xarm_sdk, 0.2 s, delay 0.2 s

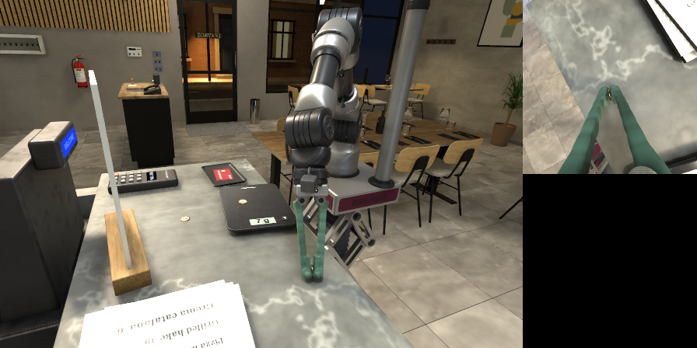R 454 514 19, 11 41 -91, 94 -34 -4, 1. Camera 704 873 400, -34 -85 -41, -93 36 3
arm.set_servo_cartesian([454.1, 514.5, 18.9, -177.6, -25.1, 69.1])
arm.set_gripper_position(8)

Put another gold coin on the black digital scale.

arm.set_servo_cartesian([453.7, 515.8, 54.4, -177.5, -25.1, 69.1])
arm.set_gripper_position(0)
